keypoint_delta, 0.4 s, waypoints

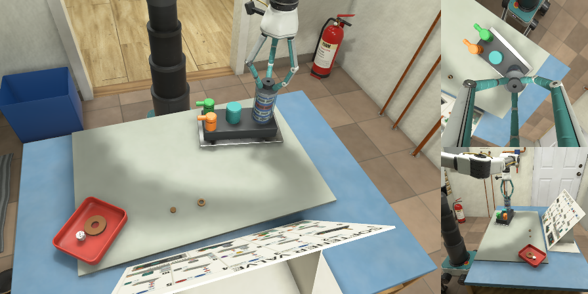R 145 502 650, 0 100 0, 94 0 35, 28, tips 0 -20 198, 18 10 199, -17 10 199. Base. Camera 1484, 3 76 65, 100 -5 0

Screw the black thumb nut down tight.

R500500500496499496504500502t500499500i501501500m499501500 B500500500
